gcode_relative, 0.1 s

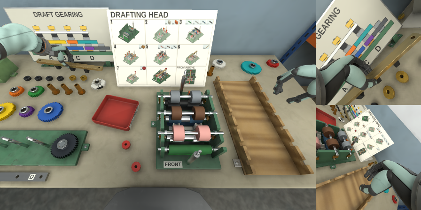R 414 -341 192, 0 0 -100, 91 42 -1, 21, tips 13 22 104, 18 56 105, 3 56 105. L 700 423 69, 1 1 -100, -100 9 -1, 17, tips 13 -24 105, 18 -53 105, 3 -53 105. Base. Head 0 42. Camera 200 2 459, 56 0 -83, 0 -100 0

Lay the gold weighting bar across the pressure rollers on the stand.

T1 G91 G1 X0.0 Y0.0 Z0.0 A0.0 B0.0 C0.0 S21.6
T2 G91 G1 X-9.7 Y-16.5 Z18.2 A0.0 B-0.1 C-2.8 S2.1
